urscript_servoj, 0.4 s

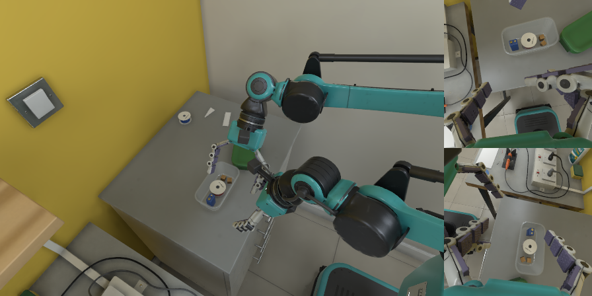R joints -2 39 102 39 88 -88, 677 9 155, 1 63 -78, 100 -1 1, 116. L joints -17 15 117 -9 62 19, 618 32 117, 49 -1 -87, -1 -100 0, 116. Torso joints 21. Camera 510 305 720, 34 -53 -78, -87 -48 -5
servoj([-0.0416, 0.6780, 1.7803, 0.6809, 1.5287, -1.5333]) # right
rq_move(0) # right
servoj([-0.3030, 0.2621, 2.0397, -0.1567, 1.0834, 0.3314]) # left
rq_move(0) # left
set_torso([0.021])

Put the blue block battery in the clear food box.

servoj([-0.0393, 0.6633, 1.7796, 0.6808, 1.5360, -1.5349]) # right
